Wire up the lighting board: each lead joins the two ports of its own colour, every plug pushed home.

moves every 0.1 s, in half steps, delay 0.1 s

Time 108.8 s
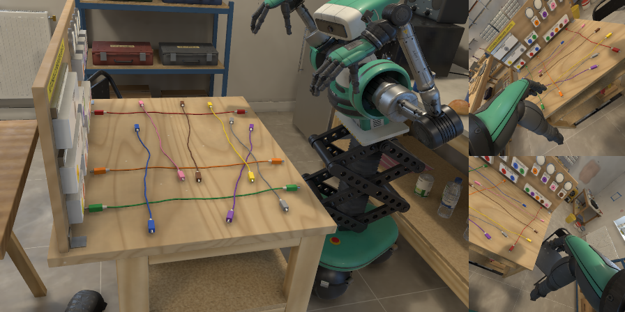C529 R540573598500600499402499482096t515488623i521606624m504606625r487607622l472604602e563556683 L573585501500600499598500517096t515512623i521394624m504394625r487393622l472396602e646605497

hold
B502502500
B507509501
B514519503
L498504493 B522529504
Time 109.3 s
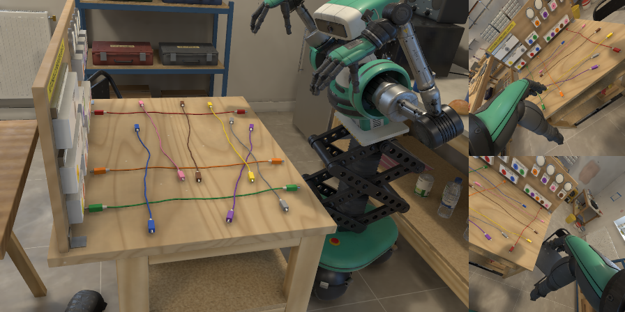C529 R539573597499600499402499482096t515488623i521606624m504606625r487607622l472604602e562556682 L573584500500600499598501518096t515512623i521394624m504394625r487393622l472396602e646605496

B528537505
B533543506
B536548507
B539551508
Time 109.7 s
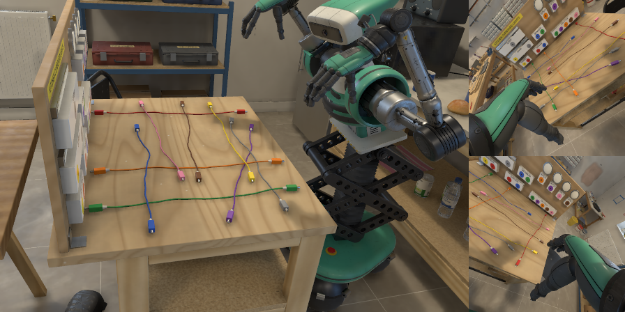C529 R529573574500600499402500480096t515488623i521606624m504606625r487607622l472604602e551556659 L565585478500600499598500519096t515512623i521394624m504394625r487393622l472396602e638605475

B540553508
B540552508
B538550507
B534545506
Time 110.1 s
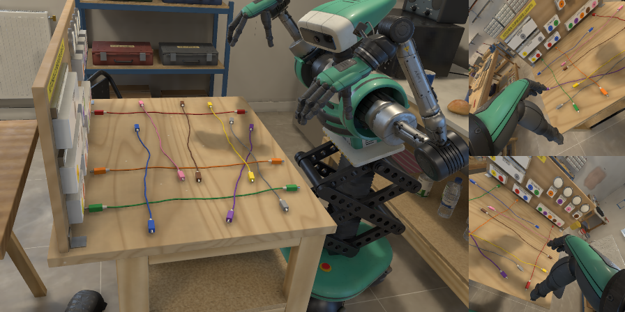C529 R518573547500600500403500478096t515488623i521606624m504606625r487607622l472604602e538556633 L556585452500600499598500521096t515512623i521394624m504394625r487393622l472396602e629605452

B529539505
B524531505
B518523504
B510513502
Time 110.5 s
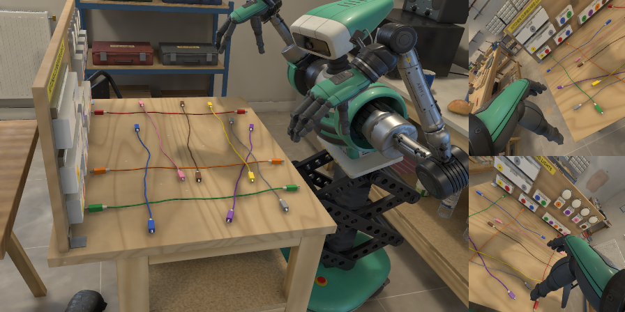C529 R512573531500600500403500477096t515488623i521606624m504606625r487607622l472604602e532556619 L551585437500600500597500523096t515512623i521394624m504394625r487393622l472396602e625605439

hold
B500501500
B501501500
B502502500
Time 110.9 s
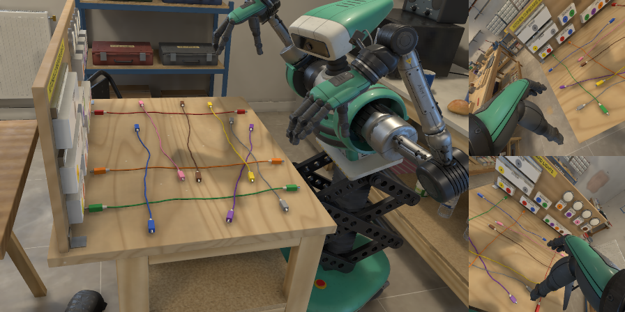C529 R511573530500600499403499476096t515488623i521606624m504606625r487607622l472604602e530556615 L551584435500600499597500523096t515512623i521394624m504394625r487393622l472396602e624605435

B503503501
R498500499 B503504501
B504505501
B504505500
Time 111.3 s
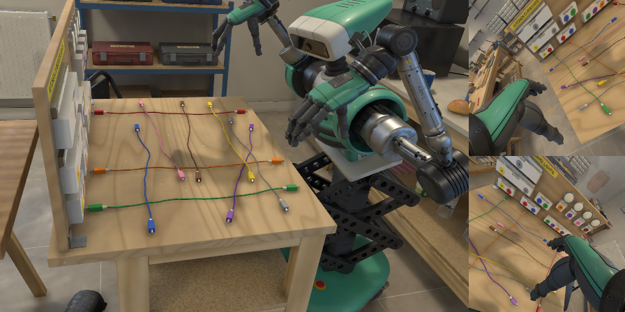C529 R510573528500600499403500476096t515488623i521606624m504606625r487607622l472604602e529556614 L550585433500600499597500523096t515512623i521394624m504394625r487393622l472396602e623605434

B504506501
B505507501
B505507501
B506507501
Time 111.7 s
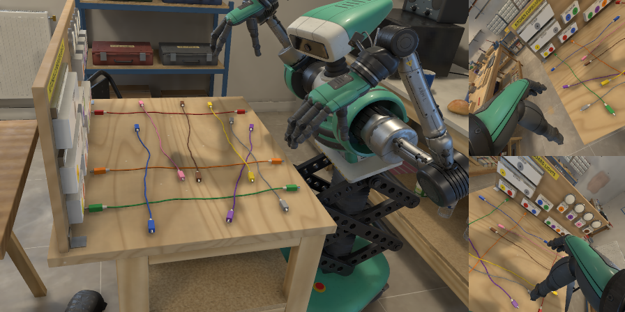C529 R510573525500600499403499476096t515488623i521606624m504606625r487607622l472604602e528556611 L549585430500600499597500523096t515512623i521394624m504394625r487393622l472396602e622605431

B506508501
B507509501
B506509501
B507509501
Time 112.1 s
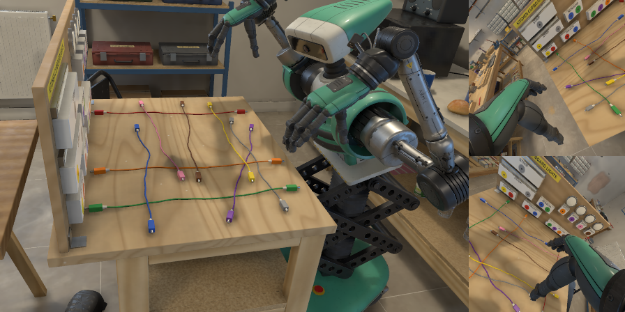C529 R508573521500600499403500476096t515488623i521606624m504606625r487607622l472604602e526556607 L548585426500600499597500523096t515512623i521394624m504394625r487393622l472396602e621605427

B507509501
B507509501
B507509502
B507509502
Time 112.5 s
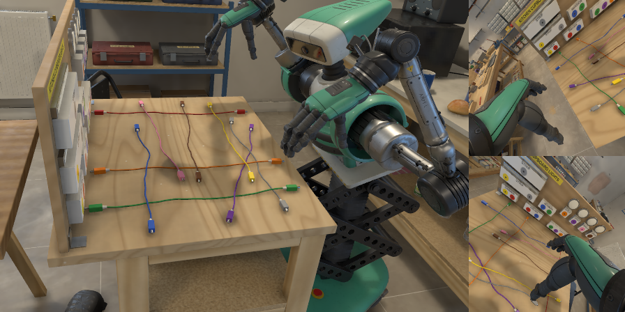C529 R506573516500600499403500475096t515488623i521606624m504606625r487607622l472604602e524556602 L546585421500600499597500524096t515512623i521394624m504394625r487393622l472396602e619605422

B507509502
B507509501
B507509501
B507509501
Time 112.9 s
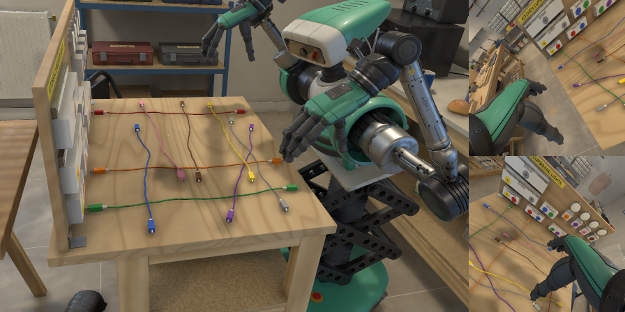C529 R505573511500600499403500475096t515488623i521606624m504606625r487607622l472604602e522556598 L545585417500600499597500524096t515512623i521394624m504394625r487393622l472396602e618605419

B506508501
B506507501
B505507501
B505507501
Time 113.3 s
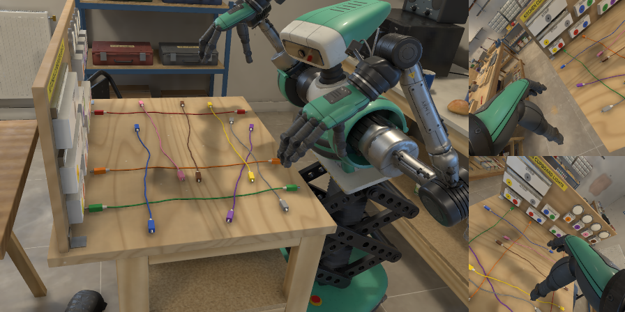C529 R503573507500600499403500475096t515488623i521606624m504606625r487607622l472604602e520556594 L544585413500600499597500525096t515512623i521394624m504394625r487393622l472396602e617605415

B504506501
B504505501
B504505501
B503504500
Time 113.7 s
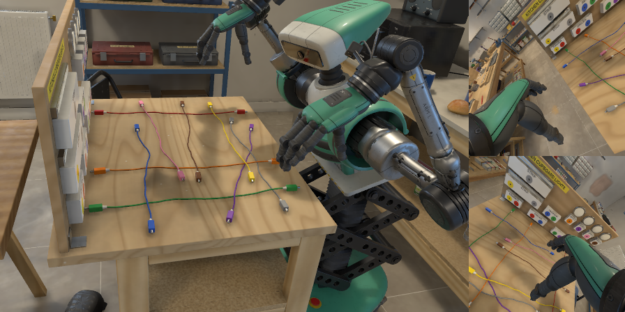C529 R502573504500600499403500474096t515488623i521606624m504606625r487607622l472604602e519556591 L543585410500600499597500525096t515512623i521394624m504394625r487393622l472396602e616605412

B502503500
B502502500
hold
hold
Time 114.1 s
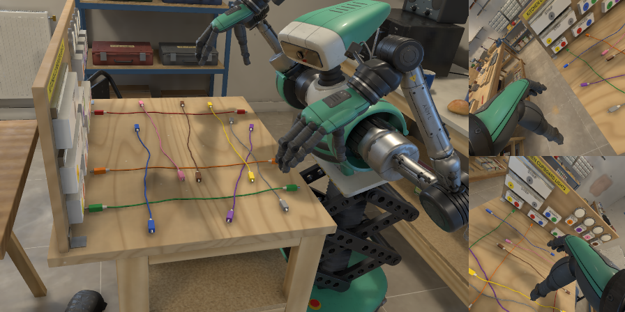C529 R502573503500600499403499474096t515488623i521606624m504606625r487607622l472604602e518556589 L543585409500600499597500525096t515512623i521394624m504394625r487393622l472396602e616605411

hold
hold
hold
hold
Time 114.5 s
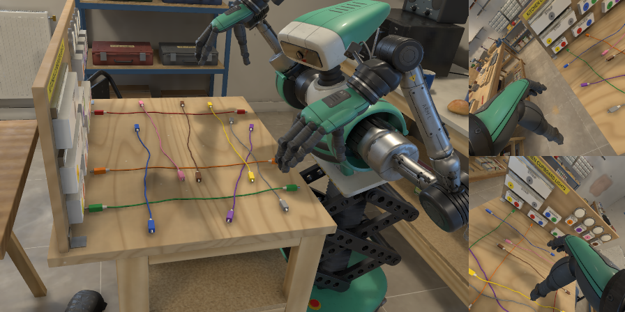C529 R501573503500600499403500474096t515488623i521606624m504606625r487607622l472604602e518556589 L542585409500600499597500525096t515512623i521394624m504394625r487393622l472396602e616605411

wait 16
Li499500500m500504500
Li498500500m500524497r500516501l500505502
Li496500500m501551480r500543492l502529507
Li495500500m502556456r502563465l506558492
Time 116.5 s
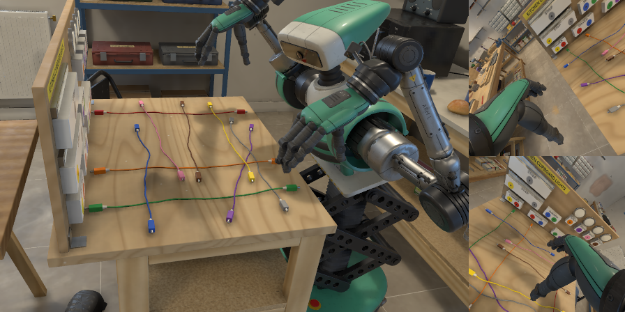C529 R501573503500600499403500474096t515488623i521606624m504606625r487607622l472604602e518556589 L542585409500600499597500525096t515512623i520394624m504408624r487402622l472399604e616605411

Lm502536456r503550448l507560464
Lm501514472r503524456l505535455
Lm501503491r501504478l501508466
Lm500501495l500499488
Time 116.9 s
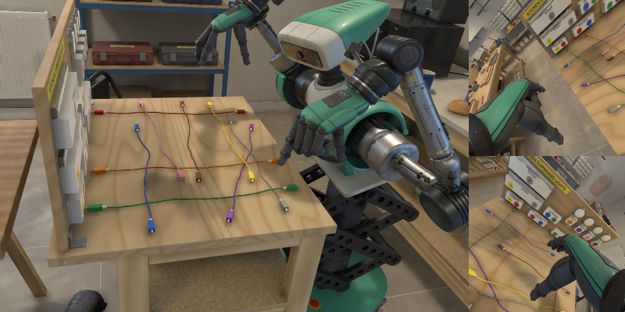C529 R501573503500600499403500474096t515488623i521606624m504606625r487607622l472604602e518556589 L542585409500600499597500525071t515512623i515396624m506456579r490460570l478461566e616605411

Lr500500496l501500494
Ri499500500m500496500
Ri497500500m500476497r500484501l500495502 Ll500500498
Ri496500500m501449480r500456492l502471507 Lm500500499l500500499
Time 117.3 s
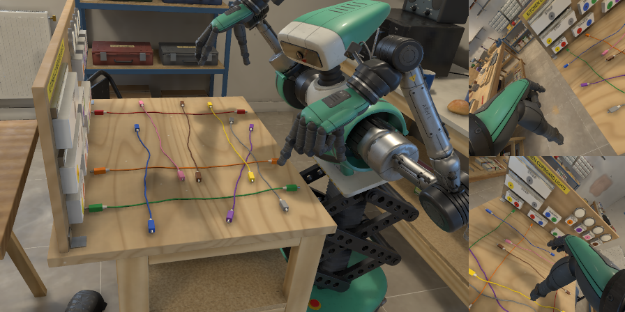C529 R501573503500600499403500474096t515488623i521606624m504604625r487606622l472604602e518556589 L542585409500600499597500525071t515512623i515396624m506456575r490460567l479461560e616605411

Ri495500500m502444456r502437465l506442492
Rm502464456r503451448l507440464
Rm501486472r503476456l505465455
Rm501497491r501496478l501492466
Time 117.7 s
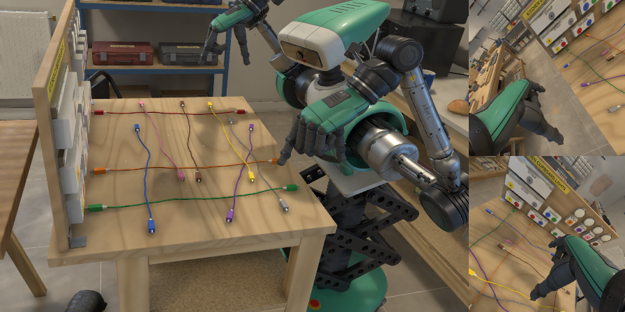C529 R501573503500600499403500474072t515488623i515605624m506545582r490541581l479540585e518556589 L542585409500600499597500525071t515512623i515396624m506456574r490460566l479461560e616605411

Rm500499495l500501488
Rr500501496l501500494
hold
Rr500500498l500500498
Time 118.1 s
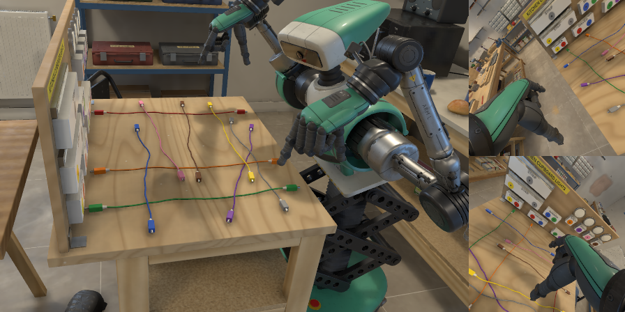C529 R501573503500600499403500474072t515488623i515605624m506544575r490540568l479539562e518556589 L542585409500600499597500525071t515512623i515396624m506456574r490460566l479461560e616605411

Rm500500499r500500499l500500499
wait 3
R498500506496502495500t500503501i500492502 L490502503497494500500t500497501i500503501
R492502514491502488500t500508502i500486502 L478504506493488499500t500492501i500508501
R484506523483504479500t500511501i500484501 L459508511489484494500t500489501i500512501
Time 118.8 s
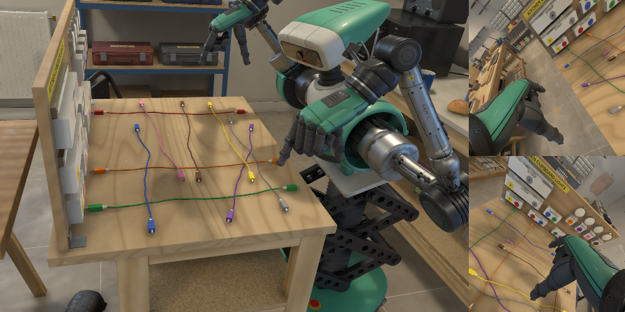C529 R501573504503600497403502475066t515490624i515598625m506544574r490540566l479539560e517557591 L541585409500600497596501529066t515509624i515400626m506456574r490460566l479461560e615604410

R477508530478508473500t500512501i500488500 L441512515487482490500t500489501i500510500
R473512538472510461500t500510500i500490500 L420518519481480485500t500488500
R470514542468514453500t500510500i500488500 L404522522476482482500t500488500i500506499e413462498
R466516547468516447500t500510500i500488500 L391526527472490478500t500489500i500510500e405448505
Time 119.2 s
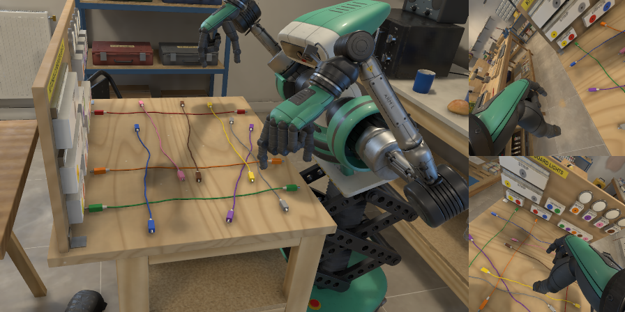C529 R498575509523596481404519478047t515503625i515585626m506544574r490540566l479539560e513562598 L529588412508599488592497540048t515497625i515410626m506456574r490460566l479461560e606601409

R466516547467518444500t500510500i500489500 L387526529468500476500t500489500i500511500e406442513
R470516545468518443500t500509500i500495500 L386528530461510475500t500489500i500511500e410442521
R473518542471520440500t500509500i500495500 L387528529455518480500t500490500i500511500e415446528
R474518540474520439500t500509500 L390532528451522485500t500491500i500505500e424458530
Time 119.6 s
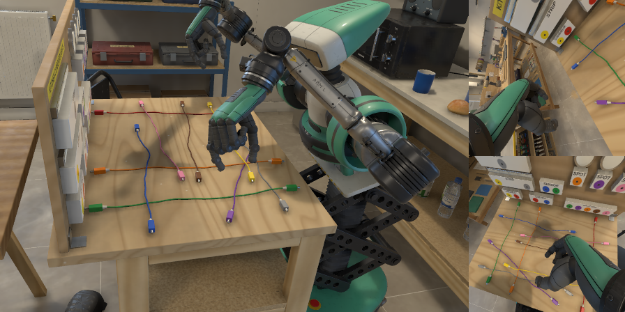C529 R492578517552574457415550482029t515514625i515573626m506544574r490540566l479539560e508575610 L507593417524591465591491540029t515483625i515423626m506456574r490460566l479461560e587590411

R475516539474520439500t500503499i500493499 L395536525452524490500t500498500i500505500e431468530
R478518538475520440500t502521495i503476493m500500498r500500498l500500498 L404548519458522495500t500497500e440488525
R479518537477522439500t500503500i499500500m500500501r499500500l500500499 L415558512464518500500t500496499i500508499r500499499e451504518
R481520534477522439500t501515497i501490497m500500499r500500499 L428576505476514502500t501482495i502520494m500500498r500500498l500500498e459518511
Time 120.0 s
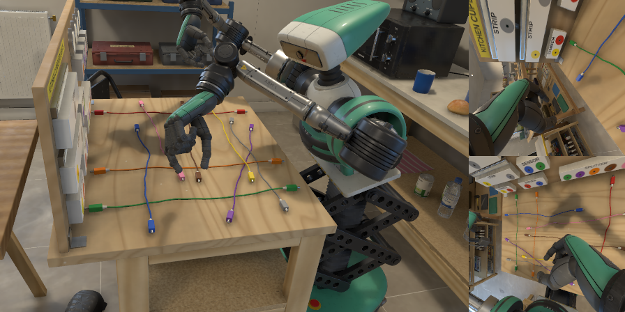C529 R488580524569538438440578481008t516528623i517558623m506544573r490540565l479539559e507586620 L486600420522574436596496529020t515478625i516429626m506456574r490460566l479461560e572584417

R483518532477520439500t499493502i498513503m500500501r500500501l500500501 L440584499483510502500t500499500i499500500m500500501r499500500l500500499e467522507
R484518533479520438500t499495501 L451590495m500500501r500500501l500500501e472528504
R486516532479522438500 L462588491l500500501
R486516532479522438500 L470576490
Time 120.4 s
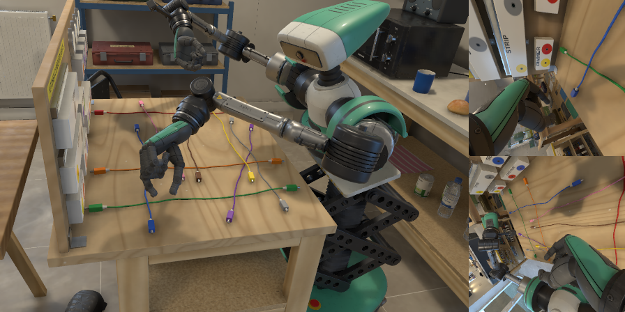C529 R484582530566497425475593474015t515526624i515568625m506544574r490540566l479539559e509597629 L474617420518567428597499524014t515474624i515432625m506456575r490460566l479461560e564587419

R487516530477522439500 L479560491i500499500
R490516530479522438500 L485538496
R491516528479522438500e545528547 L491524498
R491514528479522438500 L496510499
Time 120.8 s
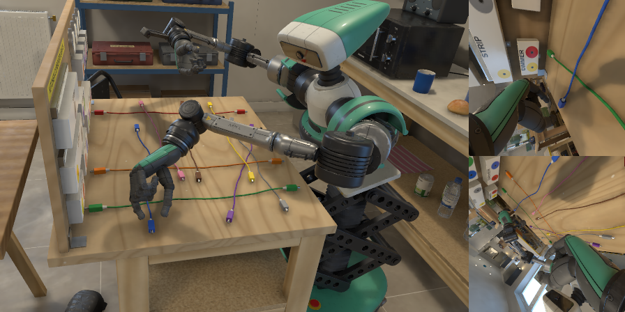C529 R480584537540457419515590459018t515524624i515569625m506544574r490540566l479539560e518607641 L469628419518567428597499524018t515476624i515431626m506456575r490460566l479461560e561591420

R491514528479524438500
R494514528479524438500
R492512527481524440500
R492510527481524440500
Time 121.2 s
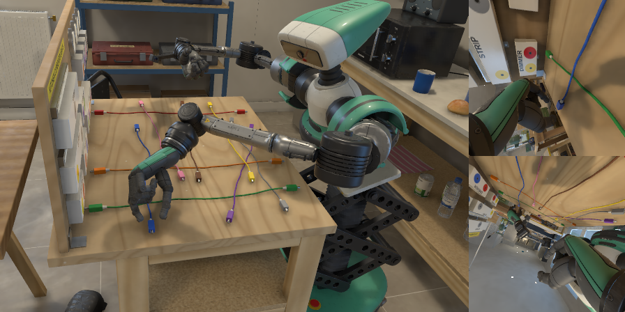C529 R477586542508438422539574445018t515524624i515569625m506544574r490540566l479539560e526610648 L469629418518567428597499524018t515476624i515431626m506456575r490460566l479461560e561591420

R493508525481526440500
R493508525482528441500
R493506525484528439500
R493504525485528441500
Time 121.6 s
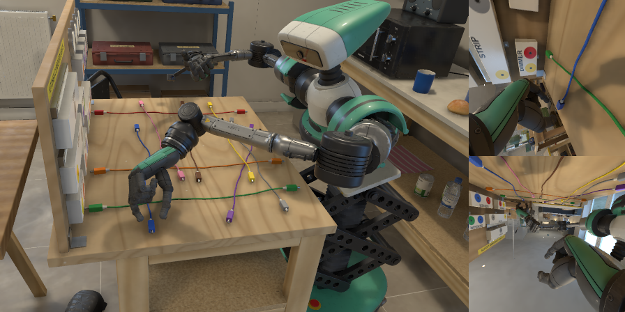C529 R474587547467434433553546429018t515524624i515569625m506544574r490540566l479539560e537610655 L469629418518567428597500524018t515476624i515431626m506456575r490460566l479461560e561591420

R493502525487528439500
R492502524488530440500
R489500524489530439500e552490515
R489500524491530440500e545494510
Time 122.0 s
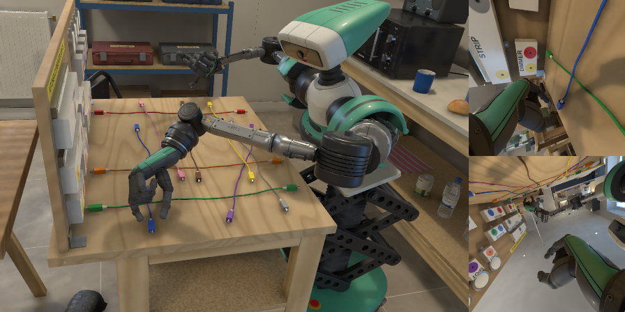C529 R470589553430451449550516415018t515524624i515569625m506544574r490540566l479539560e549607659 L469629418518567428597500524018t515476624i515431626m506456575r490460566l479461560e561591420

R488500526492530438500e538498507
R489500524497530439500e528502506
R486498525499530439500e510506503
R483496525502530438500e493502499
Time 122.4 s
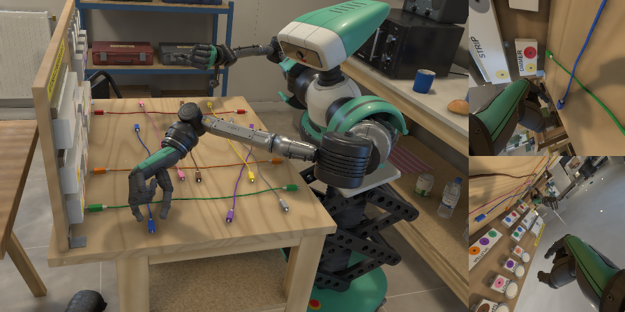C529 R466590559405489470530493405018t515524624i515569625m506544574r490540566l479539560e557607661 L469628418518567428597500524018t515476624i515431626m506456575r490460566l479461560e561591420

R482500524503528437500e475498496
R480500525506528436500
R479498527509526436500
R479500527512524439500
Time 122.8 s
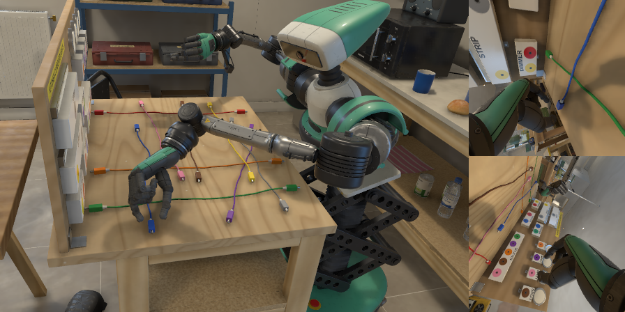C529 R463592565406532489507488401018t515524624i515569625m506544574r490540566l479539560e549606659 L469629418518567428597500524018t515476624i515431626m506456575r490460566l479461560e561592420

R479500527512520441500
R483502522514518450500
R485500519512514459500
R487500513509510469500
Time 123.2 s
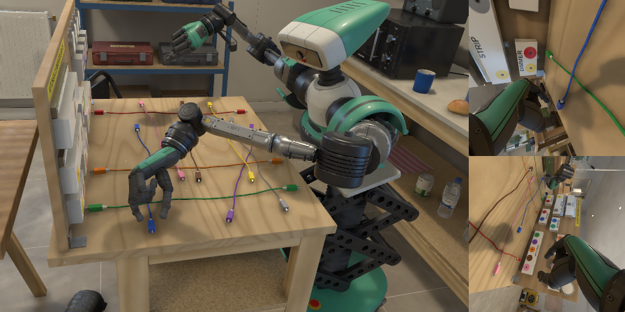C529 R460594570423564503493496400018t515524624i515569625m506544574r490540566l479539560e535604653 L469629418518567428597500524018t515476624i515431626m506456575r490460566l479461560e561592420

R493500509506506479500
R496502505503504490500
hold
hold
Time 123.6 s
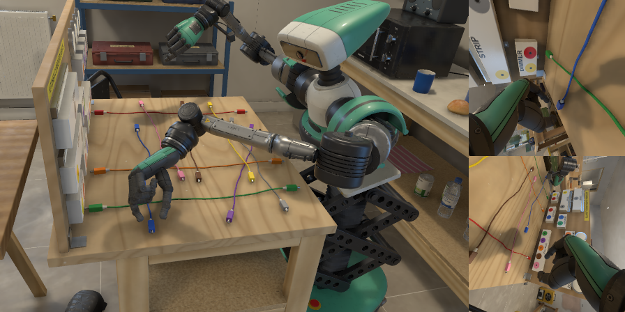C529 R459594571430571507489500401018t515524624i515569625m506544574r490540566l479539560e531603651 L469629418518567428597500524018t515476624i515431626m506456575r490460566l479461560e561592420

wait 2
R496508489502508501500 L503490502500508500500
R490522474502516501500 L506480505500516500500
R484542449502530501500 L514466511502530501500
R477556432502542501500 L524458518503540502500
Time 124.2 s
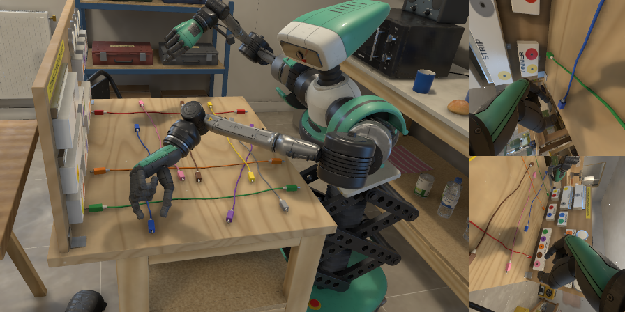C529 R458596569430571511484500401018t515524624i515569625m506544574r490540566l479539560e529603650 L469627419514567427598499519018t515476624i515431626m506456575r490460566l479461560e563591419

R471566420502550501500 L536450528503548502500e577508466
R469570416500554503500 L543446533503550500500e580512468
R468572414502554504500 L546446535503552500500e577512476
R466570413502554504500 L546446538503552500500e573514481
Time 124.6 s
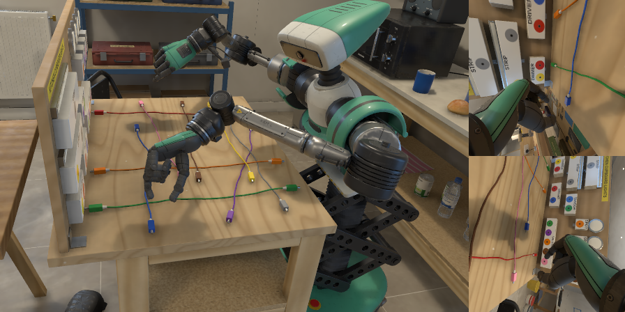C529 R452608556437570533454501411018t515524624i515569625m506544574r490540566l479539560e514603637 L475618424491568427599500488018t515476624i515431626m506456575r490460566l479461560e577592413

R466572413502556504500e427502365 L546446538504552501500
R465572415502556504500 L546444535506552499500
R465568417504554505500 L546444533504552498500
R466562420503552502500 L544446534504552498500
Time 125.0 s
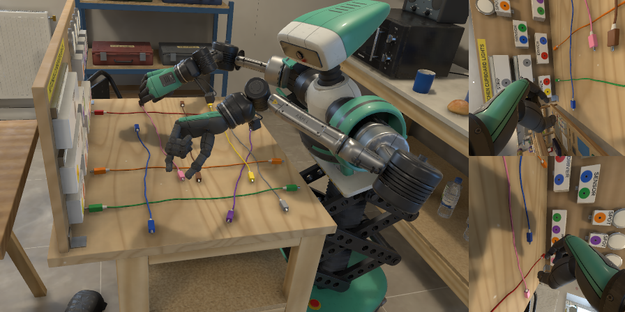C529 R446622539453569555424500435018t515524624i515569625m506544574r490540566l479539560e499604611 L483607432466569436589500454018t515476624i515431626m506456575r490460566l479461560e591595410

R471540437503548502500 L543446533503550500500
R477514454503542502500 L540450531503546500500
R488492476502530501500 L532462524501536498500
R496482489500520503500 L521472516501526498500
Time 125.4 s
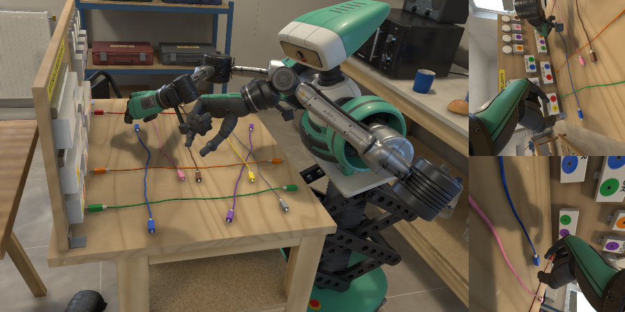C529 R441631527473567569407501464018t515524624i515569625m506544574r490540566l479539560e496606585 L491597438448570451568500427018t515476624i515431626m506456575r490460566l479461560e599598409

R498484499 L509486507
L503494502501504498500
hold
R502500501
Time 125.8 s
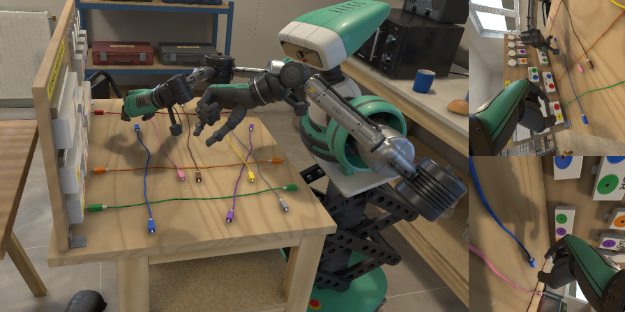C529 R440628526479567571404500472018t515524624i515569625m506544574r490540566l479539560e496605579 L494594441443570458559500419018t515476624i515431626m506456575r490460566l479461560e601598409

hold
hold
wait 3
L502500497
L504498495500498500500
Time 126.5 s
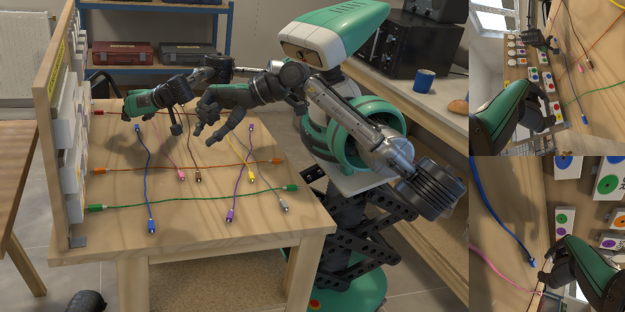C529 R440629526479567571404500472018t515524624i515569625m506544574r490540566l479539560e496605579 L493594441443571458559500419018t515476624i515431626m506456575r490460566l479461560e600598409

L505498491500496500500
L506496489
L507498485500496500500
L508496483500494500500e510498503
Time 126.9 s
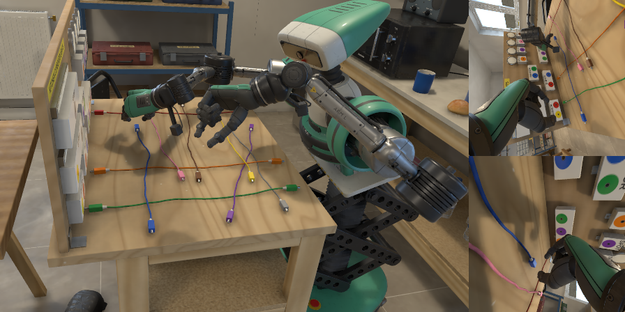C529 R440629526479567571404500472018t515524624i515569625m506544574r490540566l479539560e496605579 L495594438444571457561500421018t515476624i515431626m506456575r490460566l479461560e602598409

L509496482499494502500e516498502
L510494480499494502500e516498502
L511498476500494500500e513502503
L512498474500492500500e516504502
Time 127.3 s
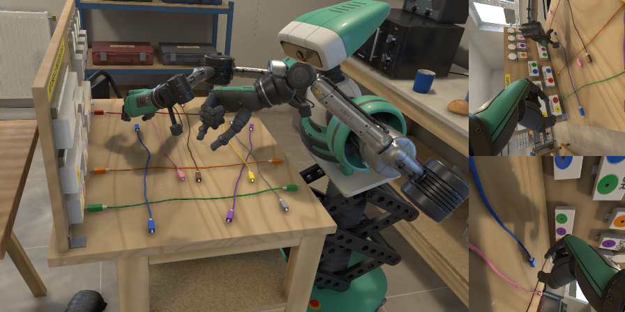C529 R440628526479567571404500472018t515524624i515569625m506544574r490540566l479539560e496605579 L496593435446570454564499423018t515476624i515431626m506456575r490460566l479461560e604598409

L512498474500492500500e514506501
L513496477502492501500e512508501
L514498475503492500500e512510501
L513500477503492500500e512512501
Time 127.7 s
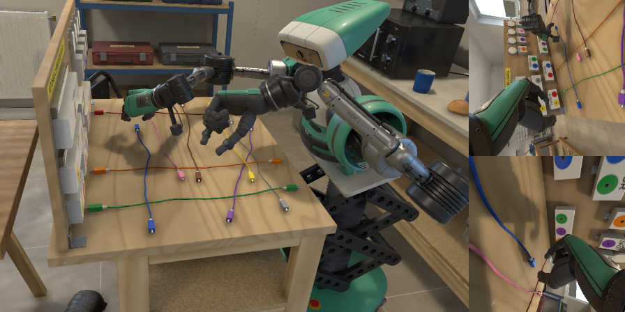C529 R440629526479567571404500472018t515524624i515569625m506544574r490540566l479539560e496604579 L499593429448570452568500427018t515476624i515431626m506456575r490460566l479461560e607599409

L513500477503494500500e510512503
L510502480504494501500e509514502
L509500482504496501500e508514499
L508502486504496501500
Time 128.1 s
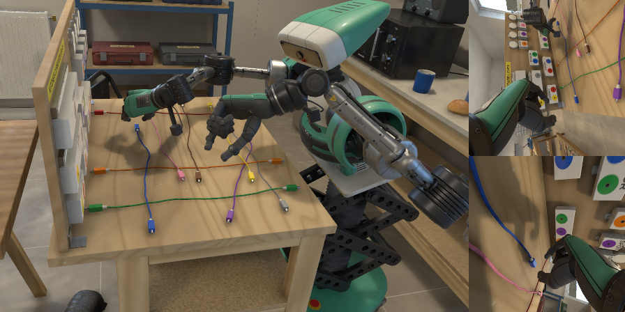C529 R440628526479567571404500472018t515524624i515569625m506544574r490540566l479539560e496604579 L501593424450572451572503430018t515476624i515431626m506456575r490460566l479461560e609603409

L506504489504498501500
L504504495504498501500
L501502498506500502500e500510500
L499502502e498506499
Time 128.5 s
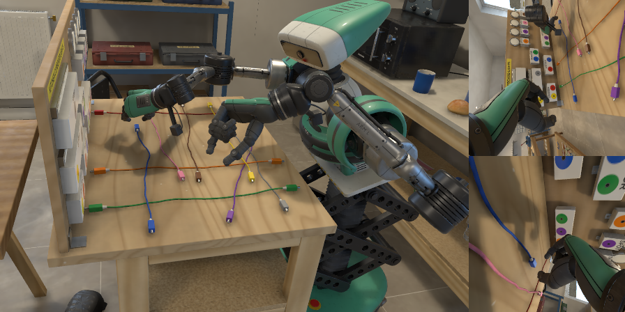C529 R440629526479567571404500472018t515524624i515569625m506544574r490540566l479539560e496605579 L502594423450573453573506431018t515476624i515431626m506456575r490460566l479461560e610605409

L496502505504502501500e498502499
L493500509503502500500e500494500
L492500514503504500500e497490500
L491500518502506501500e497488500
